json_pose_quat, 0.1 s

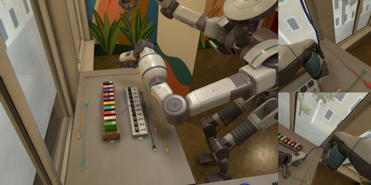R 678 -356 494, 0 0 -100, 100 0 0, 0, tips 24 45 134, 28 67 136, 9 56 78. L 700 -291 133, -5 -32 -95, -95 30 -5, 9, tips 24 -38 133, 26 -79 135, 9 -54 93. Base. Camera 811 941 880, -12 -78 -61, -99 15 0
{"right": {"position": [0.678, -0.356, 0.494], "rotation": [0.002, 0.706, 0.708, 0.001], "gripper": 0.000, "thumb": [0.024, 0.045, 0.134], "index": [0.028, 0.067, 0.136], "middle": [0.009, 0.056, 0.078]}, "left": {"position": [0.700, -0.291, 0.133], "rotation": [0.115, 0.580, -0.798, 0.114], "gripper": 0.009, "thumb": [0.024, -0.038, 0.133], "index": [0.026, -0.079, 0.135], "middle": [0.009, -0.054, 0.093]}, "base": [0.000, 0.000, 0.000]}

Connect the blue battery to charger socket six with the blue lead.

{"right": {"position": [0.678, -0.357, 0.494], "rotation": [0.001, 0.705, 0.709, 0.001], "thumb": [0.028, 0.070, 0.118], "index": [0.033, 0.044, 0.120]}, "left": {"rotation": [0.116, 0.580, -0.798, 0.115], "index": [0.026, -0.078, 0.135]}}
